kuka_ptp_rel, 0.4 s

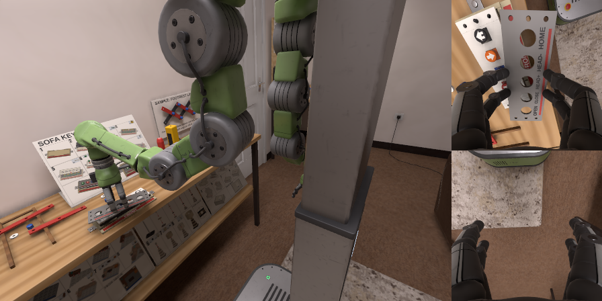R joints 94 -15 6 75 158 76 65, 66 -422 610, 0 0 -100, 100 -1 0, 126, tips 18 -74 147, 18 74 147, -18 74 147, -18 -74 147. L joints 13 -5 50 62 130 135 98, 503 293 895, 0 0 -100, -95 32 0, 51, tips 18 32 146, 18 -35 146, -18 -34 147, -18 35 147. Torso joints 761. Base. Camera -181 475 1330, 60 -68 -43, -78 -62 -9

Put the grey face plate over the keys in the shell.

L: PTP_REL {A1 -3.86, A2 -0.11, A3 -3.18, A4 4.15, A5 -1.49, A6 1.73, A7 18.66}
L: GRIP(36.1)
